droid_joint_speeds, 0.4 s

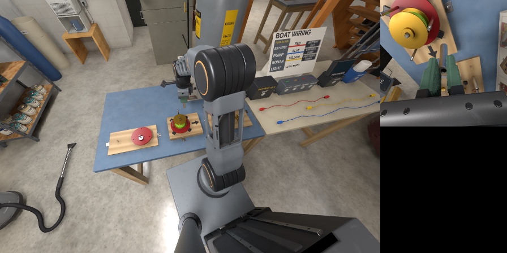R joints 2 18 108 0 54 107, 485 -16 1015, 0 0 -100, 94 -33 0, 13. Torso joints 522. Base. Head -22 58. Camera 4 141 1536, 49 -20 -85, -37 -93 0

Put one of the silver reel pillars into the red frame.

[-0.21, -0.07, 0.00, -0.01, 0.07, 0.21, 1.00, 0.000, 0.000, 0.000, 0.000, 0.00, 0.00]
